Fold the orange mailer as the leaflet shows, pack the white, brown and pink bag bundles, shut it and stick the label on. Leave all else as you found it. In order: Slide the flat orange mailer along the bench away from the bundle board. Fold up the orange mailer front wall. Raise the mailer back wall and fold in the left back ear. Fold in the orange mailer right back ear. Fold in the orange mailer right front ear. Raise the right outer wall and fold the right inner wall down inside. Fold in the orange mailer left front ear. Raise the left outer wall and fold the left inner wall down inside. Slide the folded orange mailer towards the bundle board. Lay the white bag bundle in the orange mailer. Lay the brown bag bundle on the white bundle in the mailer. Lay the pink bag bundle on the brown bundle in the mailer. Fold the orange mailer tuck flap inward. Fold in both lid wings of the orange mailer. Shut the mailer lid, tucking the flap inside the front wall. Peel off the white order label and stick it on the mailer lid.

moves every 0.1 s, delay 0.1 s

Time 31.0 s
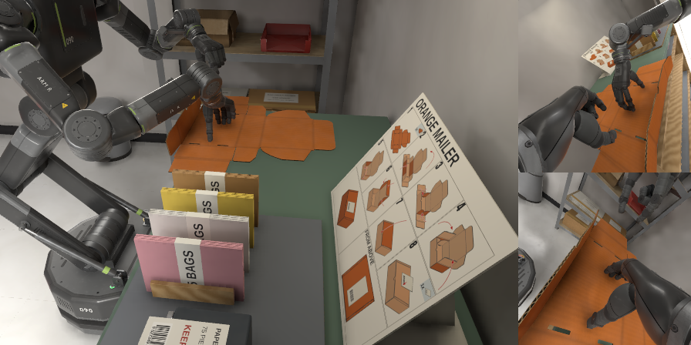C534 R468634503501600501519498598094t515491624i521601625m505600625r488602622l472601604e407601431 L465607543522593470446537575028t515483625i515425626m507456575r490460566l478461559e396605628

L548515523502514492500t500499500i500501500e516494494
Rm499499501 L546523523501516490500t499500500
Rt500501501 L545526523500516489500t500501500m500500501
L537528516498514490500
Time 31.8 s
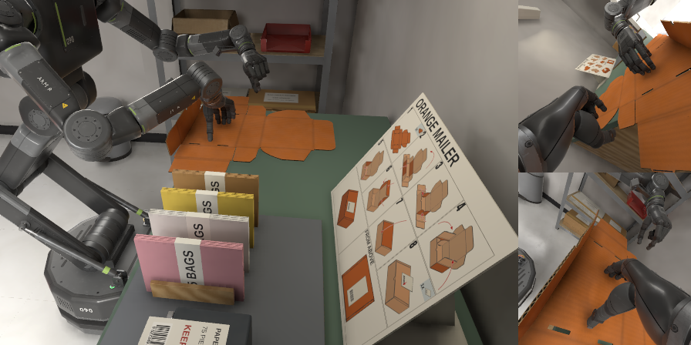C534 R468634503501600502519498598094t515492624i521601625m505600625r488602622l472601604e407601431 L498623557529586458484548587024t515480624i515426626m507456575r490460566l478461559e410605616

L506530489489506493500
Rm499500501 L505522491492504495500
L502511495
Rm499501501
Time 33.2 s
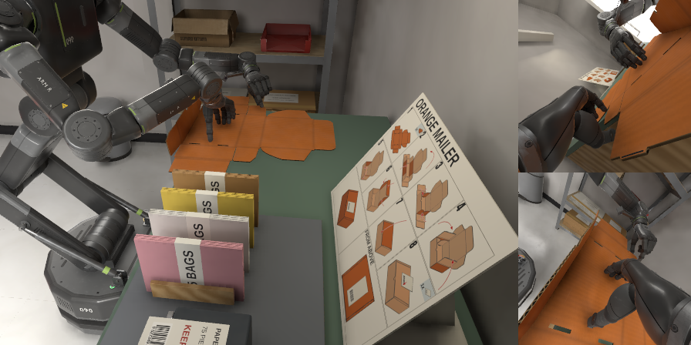C534 R467634503501600502519498598094t515493624i521601625m504602625r488602622l472601604e407601431 L501637551533574441498563578024t515480624i515426626m507456575r490460566l478461559e413610605

L499499494
Rm499500501 L499498488i500501500
L499496488t500495500i500505499m500500499
L499494491501501499500t500498500i500503500
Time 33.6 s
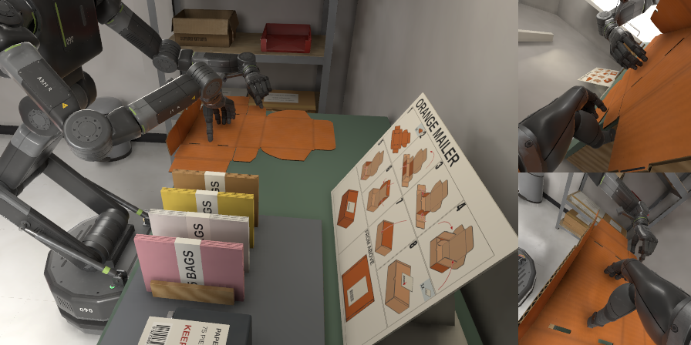C534 R467634503501600501519499598094t515493624i521601625m504601625r488602622l472601604e407601431 L501636548533574441498563578024t515480624i515427626m507456575r490460566l478461559e413610604

L499490495503501500500t500497500i500504500
Rt500499500 L500485499504500500500t501487497i501513497m500500498r500499498l501500498
L500483499506499502500t502476494i503523493m500500497r500500497
Rm499500502 L500483496508499504500t502475492i503523491m500500497r500500497l501500497
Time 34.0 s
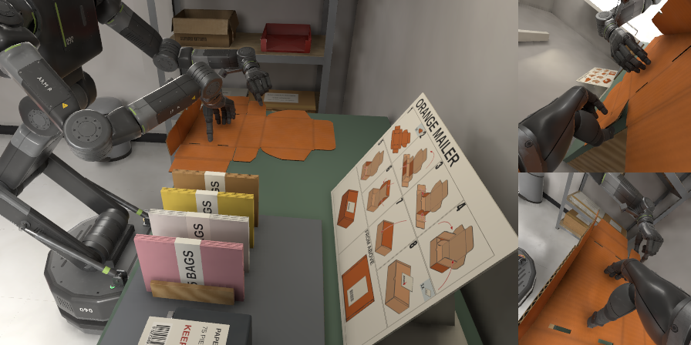C534 R468634503501600501519498598094t515493624i521601625m504601625r488602622l472601604e407601431 L501632547533577445498559581009t516471623i516438624m507456573r490460564l479461558e413610605

L500483492510498505500t502479492i503517492m500500497r500500497
L499485491512498505500t502481491i503515492m500500497r500500497l501500498
L499487490511498505500t502483492i503515492m500500497r500500497l500500498
L498489490510498505500t503478490i504522490m500500497l500500498
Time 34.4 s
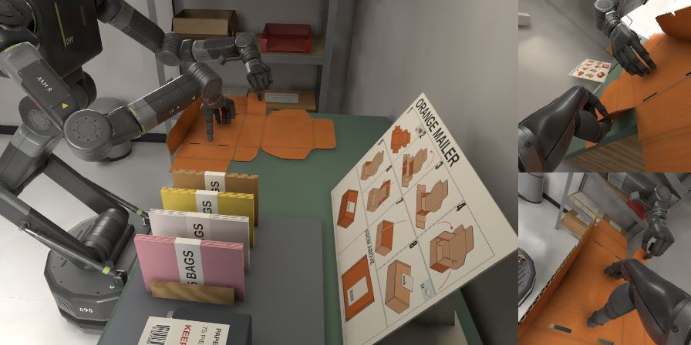C534 R468634503501600502519498598094t515492624i521601625m504602626r488602622l472601604e407601431 L501626544528587458492545589000t516460620i517447620m507456569r490460561l479461555e416605608

Rm499499500 L498489489509497504500t503477490i504522489m500500497r500499497l500500498
L498491489508498504500t504476489i505523488m500500497l500499498
L498493493t504473487i505525486m500500497r500499498l500499498
Li505526486m500499498r500499498
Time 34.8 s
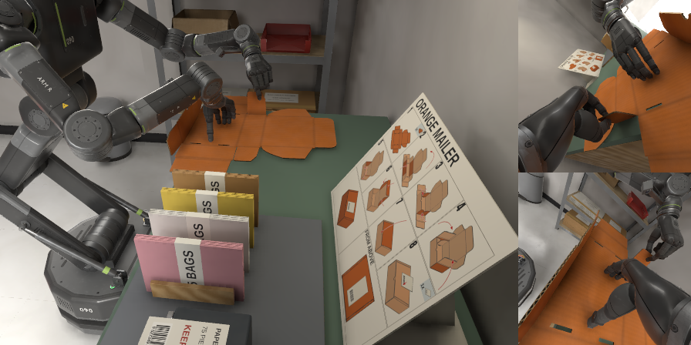C534 R468634503501600502519498598094t515492624i521601625m503602625r488602622l472601604e407601431 L500623540523593471486533593000t515460621i517448622m507456565r490459558l478460553e420601608

Rt501499500 Lt505473487i506526485l500499499
Rm500498501 Li506527484m500499499r500499499
hold
Rm501498501
R498505498 L499498499502500500500t505472486r499499499
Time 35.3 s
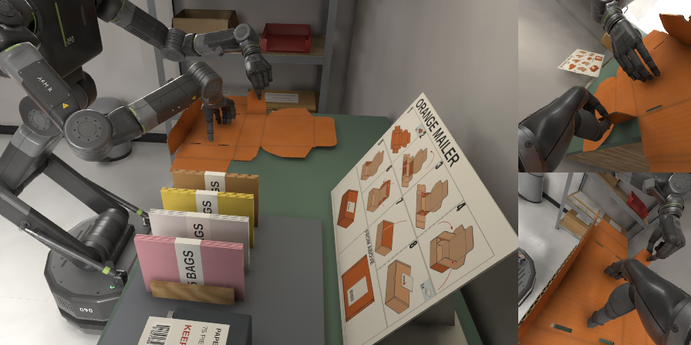C534 R468634503501600501519498598094t515492624i521601625m503602625r488602622l472601604e407601431 L500623539523593470487533593000t515460622i517448623m507455563r490458556l478459551e420601608

R498508498m501497501 L498495494508500499500
R498510498 L496493488514500497500
R497511498 L491491488514500494500
L486491492511500492500
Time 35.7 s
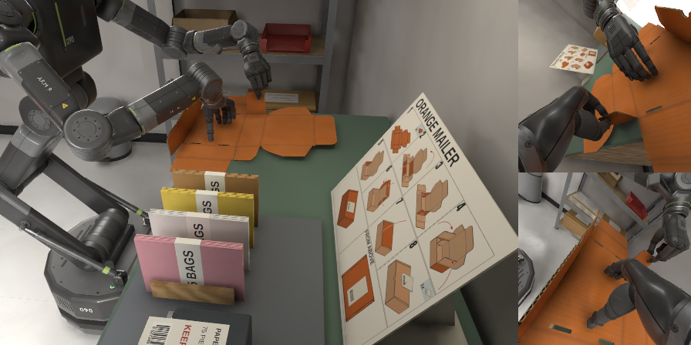C534 R468634504502600502519498598095t515491624i521601625m504602625r488602622l472601604e407602431 L499622537526595483487520597000t515460622i517448623m507455563r490458556l478459551e423599607

R497510497 L484494496507500492500
Rt501501500 L483496498504500492500e490502514
Rt501502500 L481498499503500493500
L481500499502499494500
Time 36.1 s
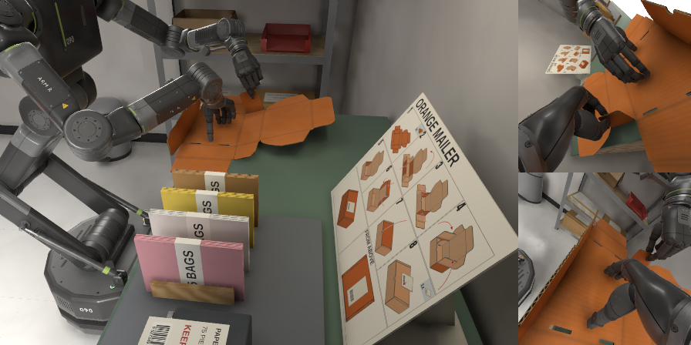C534 R468634504502600502519498598096t515491624i521601625m505602625r488602622l472601604e407602431 L494620536538592493489512599000t514459622i517448623m507455563r490458556l478459551e420599611

L480503499501499495500
Rm498497502 L480505500501500497500t507474486i506528482r500499500
Rt501503501m497497502 L481507499502499498500
L482509498502497499500
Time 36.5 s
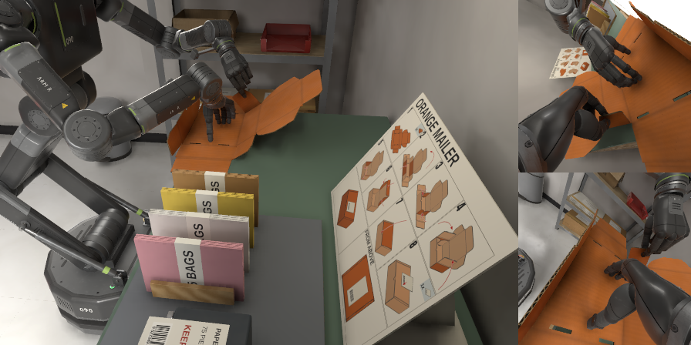C534 R468634504502600502518498598096t515491623i521601625m505602625r488602622l472601604e407602431 L487620536546589495488511599000t513458622i517448623m507455563r490457556l478459551e415601616

Rt501504501 L482511498502496500500
Rm497496502 L482512498502495500500
L483513498502494500500
L483514497502493499500t509474487
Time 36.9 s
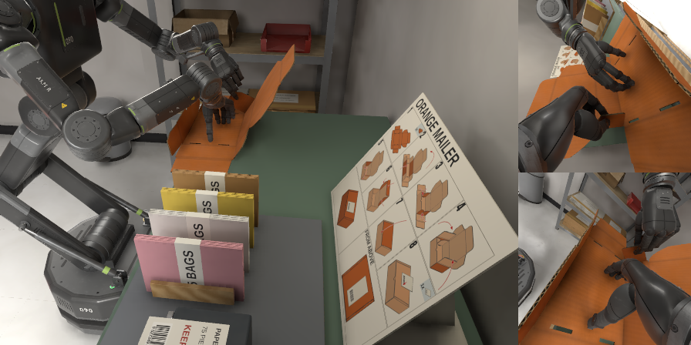C534 R467634504502600502518498598095t514491624i521601625m505602625r488602622l472601604e407602431 L481621535550587500483510598000t513458621i517448623m507455563r490457556l478459551e411604617

R500507497t502504502 L484515496501491496500
R500504497 L485514495499491495500
L490510497499494497500
Rt502503501m498495501
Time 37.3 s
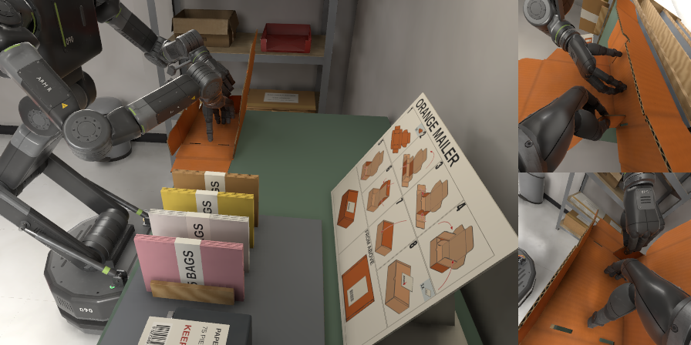C534 R467634504501600502518498598094t515493624i521601625m504602626r488602622l472601604e407602431 L475625534556583506471513595000t513459622i517448623m507455563r490457556l478459551e403610616

Lt510474486i506528482
hold
R499503497i500497500r500497500l500501500
R497494496t500503500i500495500m500495500r500495500l500497502
R495482494m500496500r500495500
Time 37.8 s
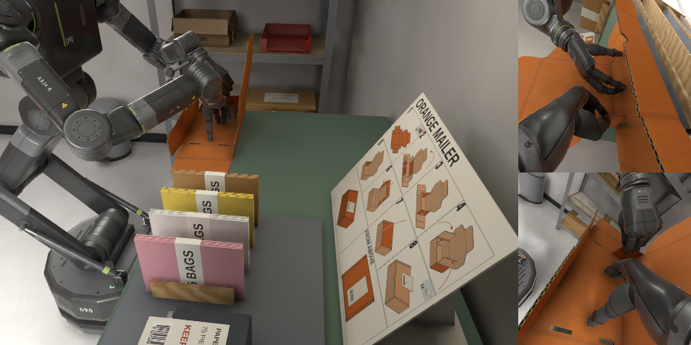C534 R467634503501600501518498598092t515494625i521600626m504602626r488601622l472602604e407601431 L475625534557582507470513594000t513459622i517448623m507455563r490457556l478459551e402611616

R492469489t499502499i500497500m501497499r500496500l500496502
R488463483t500502500m500497500l500497501 L498504499
R486462479500501500500t500506501i500496501m500498500 L498504496501495502500
R486465477501504501500t500510501i500494500m500497500 L499504492502490502500t511474486
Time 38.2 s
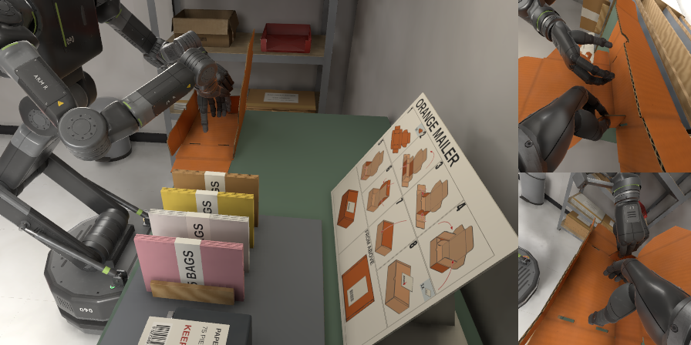C534 R464623499500600500519500598083t515498625i521595626m504596625r488596622l472597606e407598426 L475625534557582507470513594000t513459622i517448623m507455563r490457556l478459551e402611616

R488475474502510504500t500506501i500496500m500499500l501499501 L500505489502488501500
R491485470502517505500t500496500i500504500m500503500r500503500l501500500 L501505489502488501500
R492492468503522506500t500490499i500509500m500505500r500504500l500502499 L502506489502488502500
R493496467503524507500i500506500m500503500r500502500 L503506489502489502500
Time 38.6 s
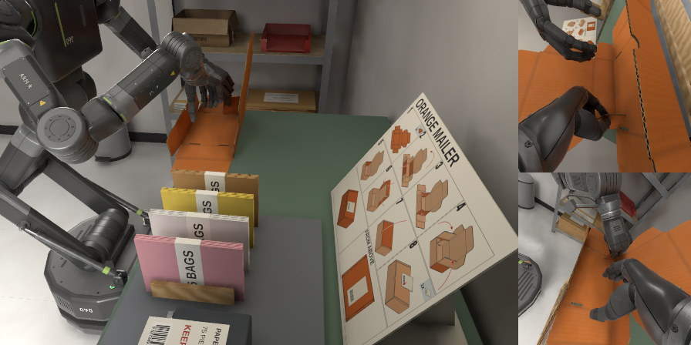C534 R459612489497600502530499595072t515505626i521590626m504594625r488595622l472596607e402594416 L475625531555582516457512589000t514459622i517448623m507455563r490457556l478459551e403616606

R496499466504524508500t500492499i500506500m500505500r500504500l499505498 L504507490502489501500
R502500466504524508500r500504500l500504498 L504507491502490501500
R513504465504524509500t500496499i500504499m500505500r500505500l500504498 L504507492502491501500
R525509464505523511500t500497499i500503499 L504507493502492501500
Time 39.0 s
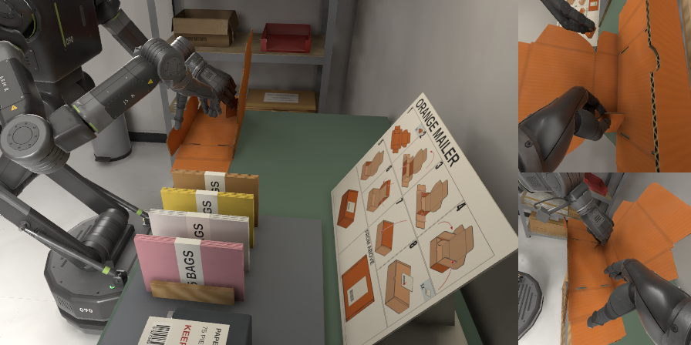C534 R457611475489599510562499579092t515493625i521601626m504600626r488600622l472600605e391593407 L477626527552581527442510581000t515459622i517448623m507455563r490457556l478459551e405619595

R535513463505522512500m500503500r500503500l500503498 L503507496
R540514464505522512500 L500507499500499502500
R535515474505518509500t500498500i500502500m500502500r500502500l500502499 Lt510475487i507529482
R527515487504513506500
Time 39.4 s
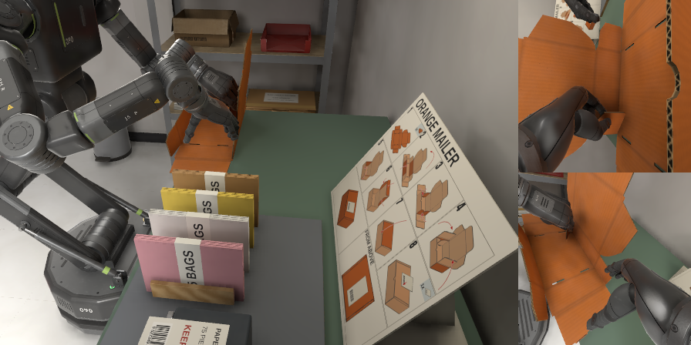C534 R471616457477594525587508549096t515489623i521604625m504605626r488605622l473601604e392592407 L479626525549581533435509575000t515458622i517447623m507455563r490457556l478459551e406619590

R516515505501507503500
R507513518500503501500
R501508515
hold
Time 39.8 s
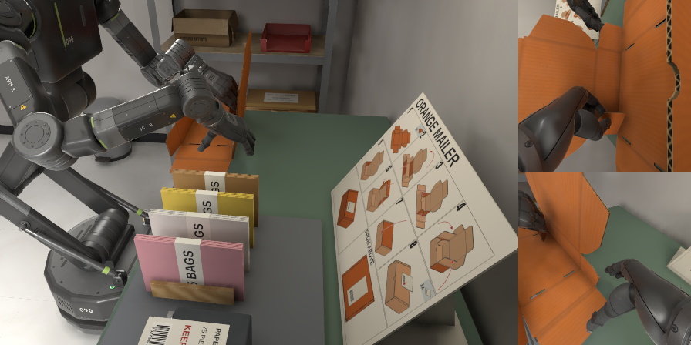C534 R479622457475591532592512538096t515488623i521604625m504606626r488607622l472604602e396594411 L479626525549581533435509575000t515458622i517447623m507455563r490457556l478459551e406619590

hold
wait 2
R500499501
R501500501
hold
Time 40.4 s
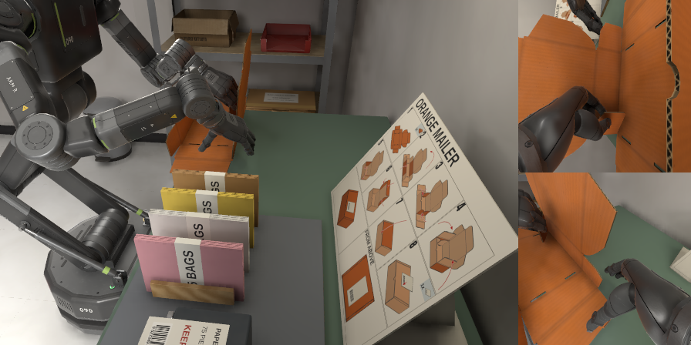C534 R478623459475591532592512538096t515488623i521604625m504606626r488607622l472604602e396595412 L479626525549581532435509575000t515458622i517447623m507455563r490457556l478459551e406619590

hold
hold
R493500502 L498507500
R487501503500500501500 L497508500t510476488i507530481
